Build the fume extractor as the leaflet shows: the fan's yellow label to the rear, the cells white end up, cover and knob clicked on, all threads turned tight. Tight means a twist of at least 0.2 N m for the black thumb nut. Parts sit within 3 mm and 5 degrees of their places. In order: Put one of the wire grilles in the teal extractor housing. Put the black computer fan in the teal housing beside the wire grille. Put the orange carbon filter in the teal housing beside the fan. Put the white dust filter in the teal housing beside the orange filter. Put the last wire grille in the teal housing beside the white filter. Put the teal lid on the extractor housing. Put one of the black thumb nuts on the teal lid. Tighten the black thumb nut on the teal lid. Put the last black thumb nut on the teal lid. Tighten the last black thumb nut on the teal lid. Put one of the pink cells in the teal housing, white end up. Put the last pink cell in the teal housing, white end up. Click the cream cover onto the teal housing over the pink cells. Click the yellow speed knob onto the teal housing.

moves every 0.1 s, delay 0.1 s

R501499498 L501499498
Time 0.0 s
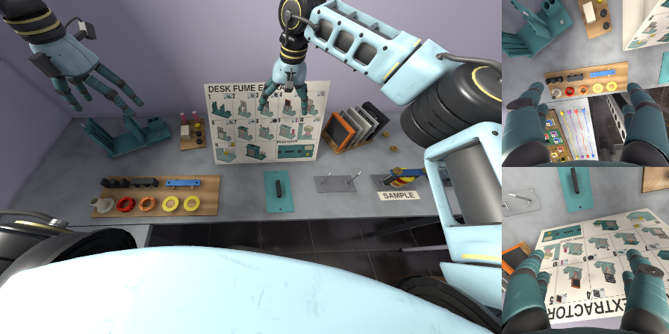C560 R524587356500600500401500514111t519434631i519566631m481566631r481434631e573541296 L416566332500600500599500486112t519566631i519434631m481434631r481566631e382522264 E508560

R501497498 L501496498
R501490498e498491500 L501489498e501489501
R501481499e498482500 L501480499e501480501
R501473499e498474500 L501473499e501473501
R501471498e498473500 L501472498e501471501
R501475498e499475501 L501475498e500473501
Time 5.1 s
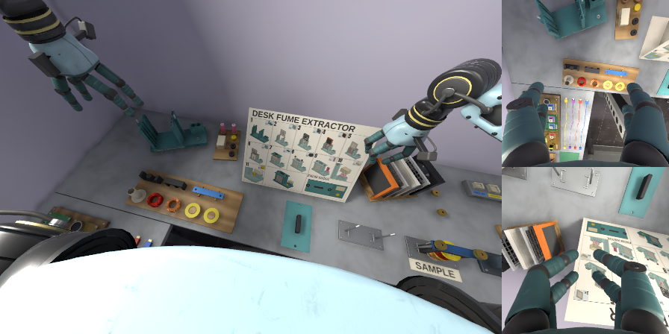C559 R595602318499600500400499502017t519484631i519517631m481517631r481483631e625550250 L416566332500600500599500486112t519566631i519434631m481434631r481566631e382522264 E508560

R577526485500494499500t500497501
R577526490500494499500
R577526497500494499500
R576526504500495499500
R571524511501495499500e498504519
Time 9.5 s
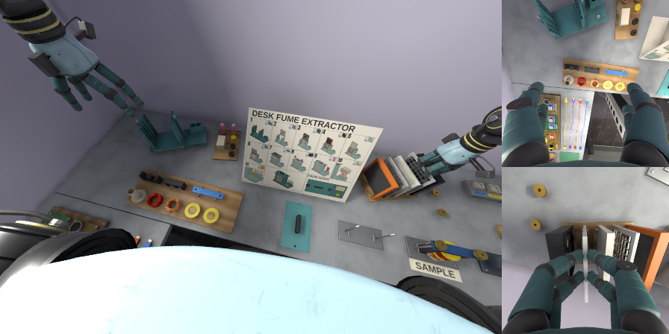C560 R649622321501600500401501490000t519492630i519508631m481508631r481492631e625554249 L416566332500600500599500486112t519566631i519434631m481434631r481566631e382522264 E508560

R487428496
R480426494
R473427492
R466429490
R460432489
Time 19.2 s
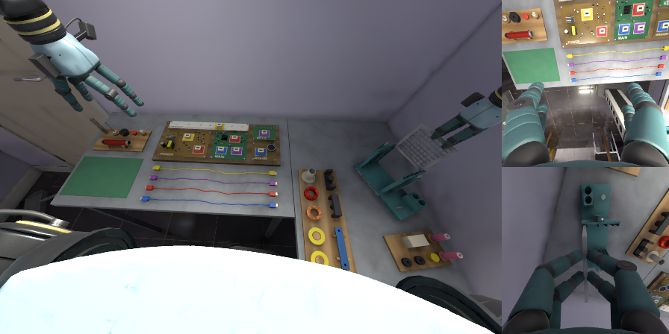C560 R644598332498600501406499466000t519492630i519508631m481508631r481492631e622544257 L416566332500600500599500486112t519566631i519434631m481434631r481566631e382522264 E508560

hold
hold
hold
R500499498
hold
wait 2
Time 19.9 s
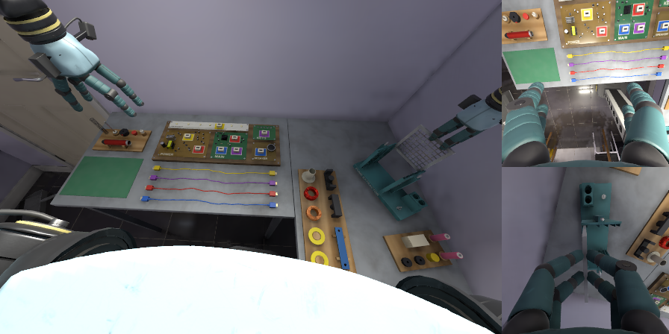C559 R644599332498600501406499466000t519492630i519508631m481508631r481492631e622545257 L416566332500600500599500486112t519566631i519434631m481434631r481566631e382522264 E508560

R499509499
R499521499
R499536499
R500546499
R500551499e498513506
R500551498
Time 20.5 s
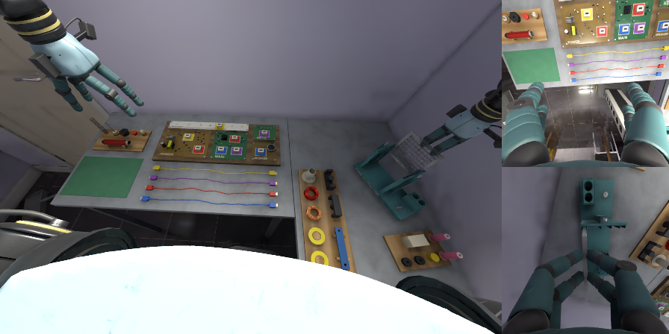C559 R644609332498600501406499466000t519492630i519508631m481508631r481492631e622548258 L416566332500600500599500486112t519566631i519434631m481434631r481566631e382522264 E508560

R499542498
R499531498t500510495i500483491m500483491r500518490
R499517499t500504498i500494497m500494497r500506497
R500508499t500499500i500501500m500501500r500499500
Rt500497500i500503500m500503500r500497500
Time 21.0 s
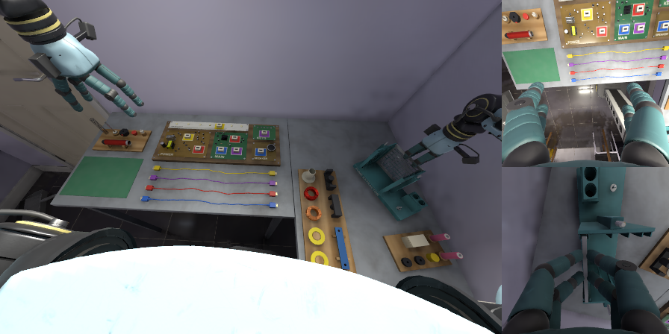C560 R644625331498600501406499466000t519491631i519508631m481509631r481492631e621553260 L416566332500600500599500486112t519566631i519434631m481434631r481566631e382522264 E508560

Rt500495500i500505500m500505500r500495500
Rt500494500i500506500m500505500r500493500
Rt500496500r500495500
hold
Ri500501500
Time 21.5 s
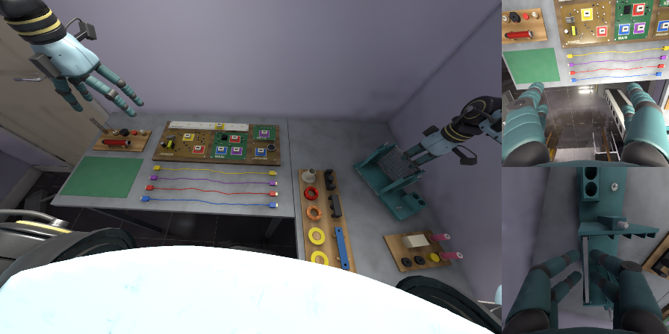C559 R644626332499600501406499466013t519485631i519514631m481515631r481485631e621553260 L416566332500600500599500486112t519566631i519434631m481434631r481566631e382522264 E508560

hold
hold
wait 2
R499488497
R499477494t500494500i500507500m500507500r500494500
R498462486t500490500i500511500m500510500r500490500
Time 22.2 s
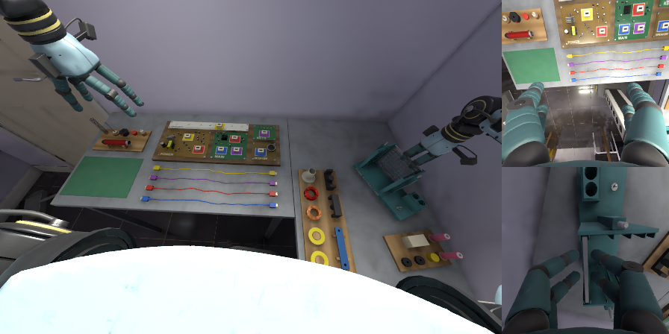C560 R644626331499600501406499466015t519484631i519515631m481516631r481484631e621553260 L416566332500600500599500486112t519566631i519434631m481434631r481566631e382522264 E508560

R498453475i500510500
R497451460m500506500
R497453447r500497500
R496459437499500500500
R496465431
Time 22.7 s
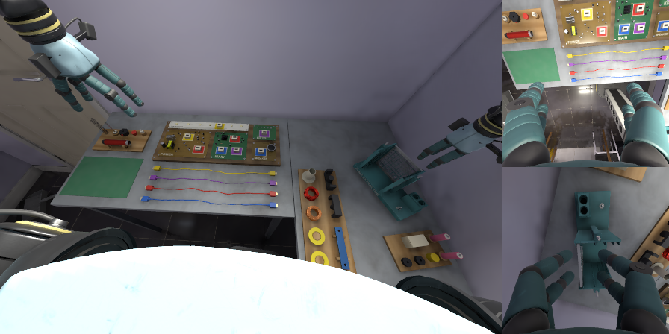C560 R643609321499600502406500466035t519475631i519526631m481525631r481475631e626548245 L416566332500600500599500486112t519566631i519434631m481434631r481566631e382522264 E508560

R495470428
R495472427
R495473426498500500500e490516438
R495474427e487517444
R495477432
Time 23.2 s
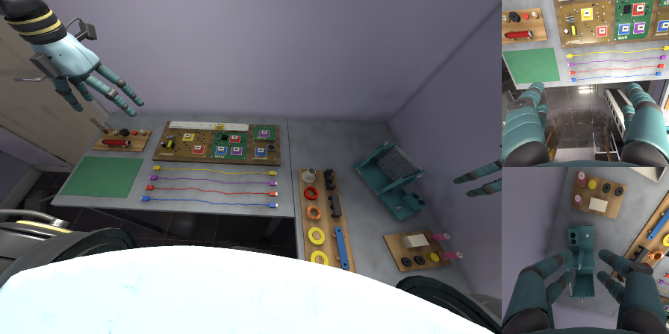C559 R642596293500600502406501466035t519474631i519526631m481526631r481474631e627551217 L416566332500600500599500486112t519566631i519434631m481434631r481566631e382522264 E508560

R495480440
R497484452e485502465
R498488465e488493473
R499492479
hold
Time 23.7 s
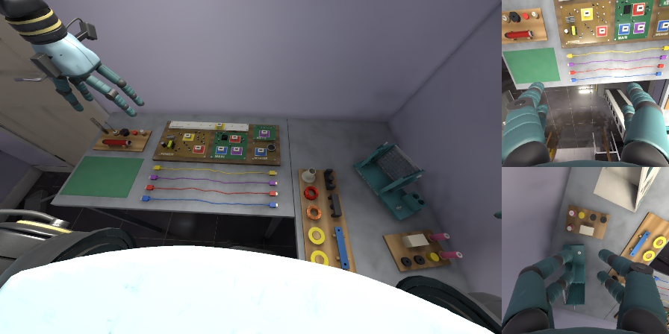C559 R641588271500600501406500466035t519474631i519526631m481526631r481474631e620555199 L416566332500600500599500486112t519566631i519434631m481434631r481566631e382522265 E508560

R499498496
hold
hold
hold
B499500497
B497499487
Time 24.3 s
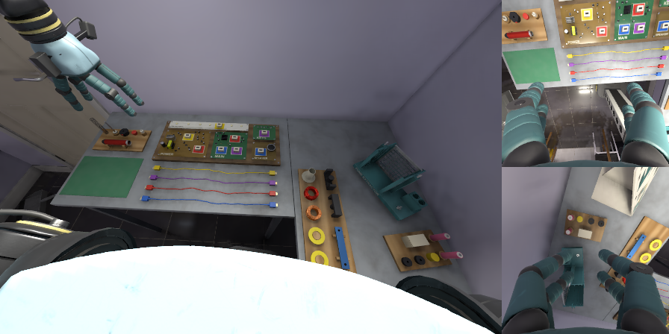C559 R640587268500600500406500466035t519474631i519526631m481526631r481474631e619553197 L416566332500600500599500486112t519566631i519434631m481434631r481566631e382522265 E508560

B494498473
B492497458
B489496447
B487496438
B485496431
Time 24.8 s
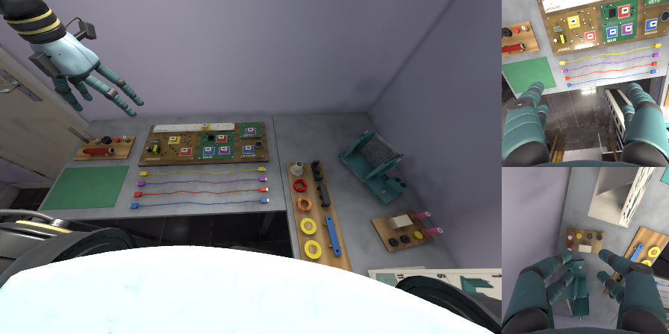C559 R640586267500600500406500466035t519474631i519526631m481526631r481474631e620553197 L416566332500600500599500486112t519566631i519434631m481434631r481566631e382522264 E508560

B484495426
B484495426
B485496429
B486496434
B488496442
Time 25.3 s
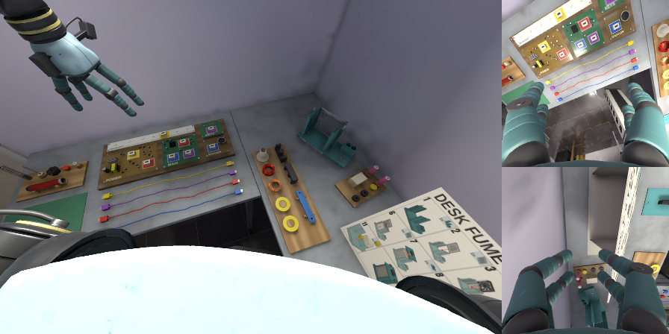C559 R640587268499600500406499466035t519474631i519526631m481526631r481474631e619553197 L416566332500600500599500486112t519566631i519434631m481434631r481566631e382522265 E508560

B490497452
B493498465
B496498479
hold
hold
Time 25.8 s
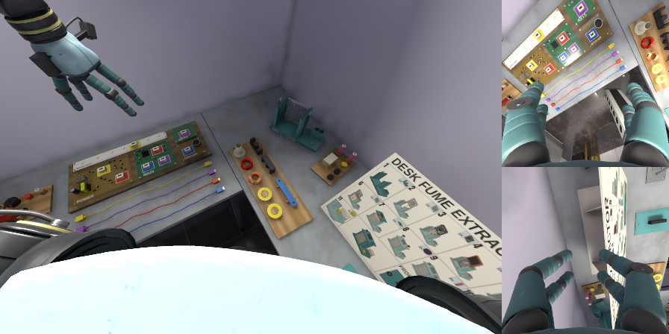C559 R640587268499600500406500466035t519474631i519526631m481526631r481474631e619553198 L416566332500600500599500486112t519566631i519434631m481434631r481566631e382522265 E508560

hold
hold
hold
hold
R502490496
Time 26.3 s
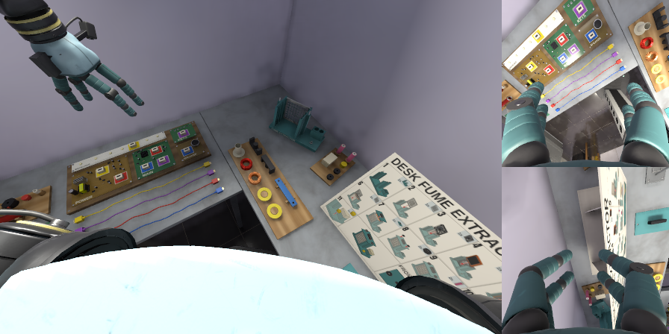C559 R640587268500600500406500466035t519474631i519526631m481526631r481474631e620553197 L416566332500600500599500486112t519566631i519434631m481434631r481566631e382522264 E508560

R505482493500501500500e500490498
R512479483500503500500e496486491
R520483472500506500500e491481484 Le500500500
R529493459500510500500e483477474
R536502449500514500500e478472470
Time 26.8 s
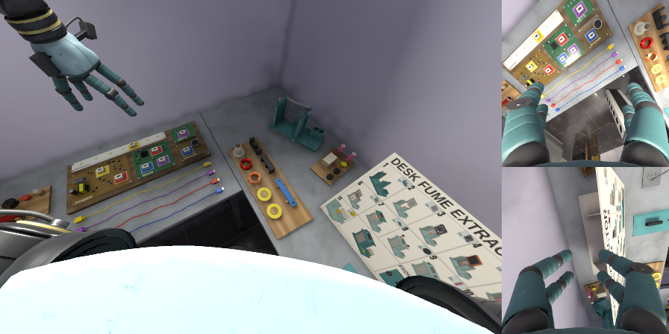C559 R644581263499600500405499469035t519474631i519526631m481526631r481474631e618550195 L416566332500600500599500486112t519566631i519434631m481434631r481566631e382522264 E508560

R539508441500518499500e476473471
R539510437500521499500
R537511435499524499500
R534512433499526499500
R532513431499527499500
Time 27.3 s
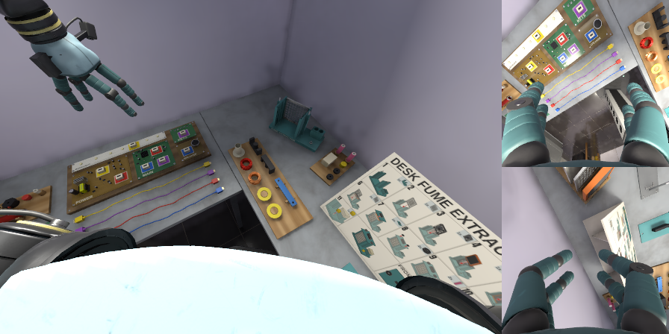C559 R659584241499600501400499493035t519474631i519526631m481526631r481474631e610541184 L416566332500600500599500486112t519566631i519434631m481434631r481566631e382522265 E508560

R529514430499528499500e486503486
R526514429499528499500e488505488
R523514429500528499500e489507489
R520515428500527499500
R517517427499525499500
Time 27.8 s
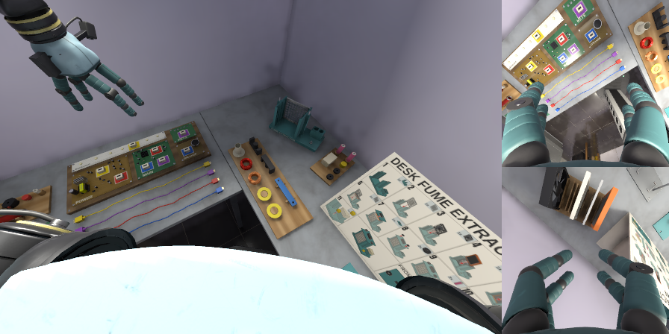C559 R671589213500600501405499531035t519474631i519526631m481526631r481474631e604542179 L416566332500600500599500486112t519566631i519434631m481434631r481566631e382522265 E508560

R514522429499522500500
R512529431499520500500
R509539436499516500500e500517499
R506547444499512499500e501522499
R504552457499508499500e501524501
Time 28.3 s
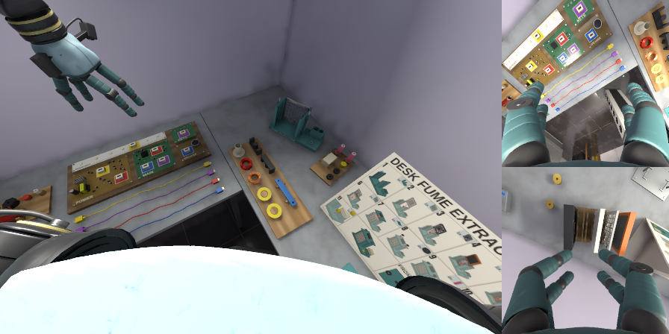C559 R678599185500600501419499559035t519474631i519526631m481526631r481474631e602545177 L416566332500600500599500486112t519566631i519434631m481434631r481566631e382522265 E508560

R502553471499505500500e504525504
R500546484499503500500
R500535493
R499521498
hold
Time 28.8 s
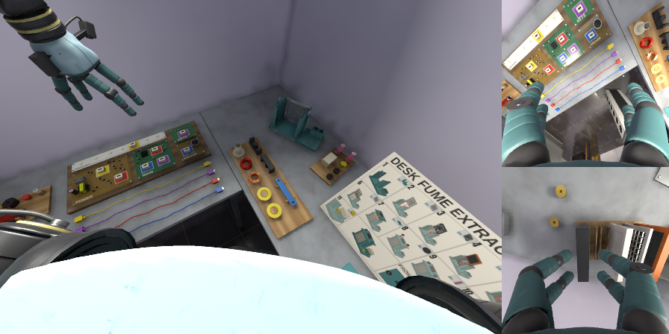C559 R679618172500600500424500565035t519474631i519526631m481526631r481474631e603554178 L416566332500600500599500486112t519566631i519434631m481434631r481566631e382522265 E508560

hold
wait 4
R500500501
hold
hold
hold
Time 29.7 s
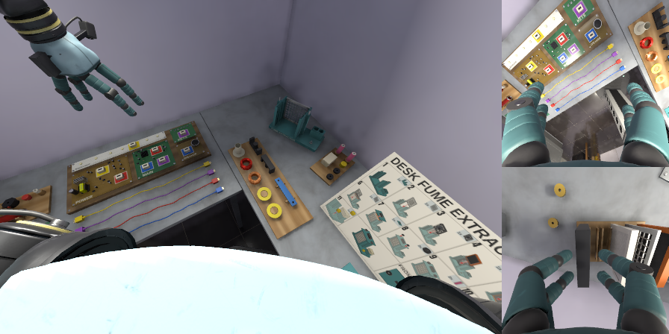C559 R679621172500600500424500565035t519474631i519526631m481526631r481474631e603555178 L416566332500600500599500486112t519566631i519434631m481434631r481566631e382522265 E508560

R500508498
R500516495500501500500
R500521495
R500521497t500504501i500495500m500495500r500505500
R500515499
